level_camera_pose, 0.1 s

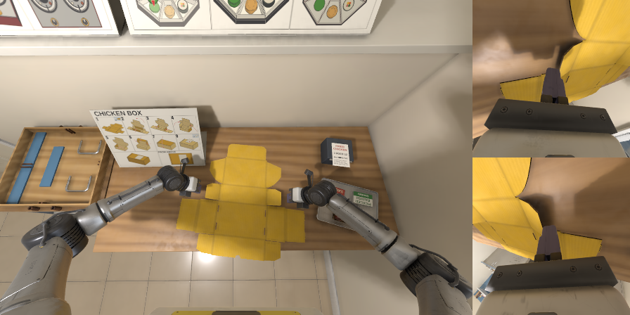R 234 825 131, -40 91 4, 91 40 -9, 0. L -170 825 172, 41 91 -3, 91 -41 -10, 0. Base. Head 0 69. Camera 885, 0 93 36, 100 0 0
R559706283460591504591540491000 L458706293541591497591459490000 B500500500 E500500

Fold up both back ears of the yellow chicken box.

R558708283459591504591541491000 L458708293541591497590458490001
